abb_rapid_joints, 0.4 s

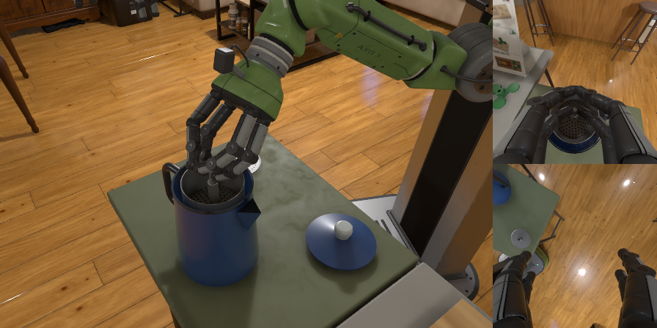R joints -8 64 9 43 127 144 168, 708 -96 286, 7 7 -100, 82 -58 1, 126, tips 18 -74 147, 18 74 147, -18 74 147, -18 -74 147. L joints -3 -23 60 81 123 94 -82, 581 293 201, 59 44 -68, 61 -79 2, 0, tips 18 8 146, 18 -5 146, -18 -10 147, -18 10 147. Torso joints 704. Camera 594 680 545, -13 -74 -66, -98 17 -1
T_ROB_R: MoveAbsJ [-7.7,63.7,8.8,42.9,126.9,143.9,167.7], vmax, fine, tool0;
T_ROB_R: g_MoveTo 126.1;
T_ROB_R: Set_thumb [18.4,-73.8,146.7];
T_ROB_R: Set_index [18.4,73.7,146.7];
T_ROB_R: Set_middle [-18.4,73.7,146.7];
T_ROB_R: Set_ring [-18.4,-73.7,146.7];
T_ROB_L: MoveAbsJ [-2.5,-23.2,59.7,81.3,123.4,94.3,-82.4], vmax, fine, tool0;
T_ROB_L: g_MoveTo 0.0;
T_ROB_L: Set_thumb [18.4,7.8,146.3];
T_ROB_L: Set_index [18.4,-5.2,146.1];
T_ROB_L: Set_middle [-18.4,-9.6,146.9];
T_ROB_L: Set_ring [-18.4,10.3,147.0];
Set_torso [704.5];

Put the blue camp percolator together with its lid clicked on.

T_ROB_R: Set_middle [-18.4,73.6,146.7];
T_ROB_R: Set_ring [-18.4,-73.6,146.7];
T_ROB_L: MoveAbsJ [-2.6,-23.4,59.5,81.4,123.5,93.9,-82.1], vmax, fine, tool0;
T_ROB_L: Set_thumb [18.4,5.5,145.4];
T_ROB_L: Set_index [18.4,-1.7,144.6];
T_ROB_L: Set_middle [-18.4,-2.8,144.1];
T_ROB_L: Set_ring [-18.4,3.5,144.2];
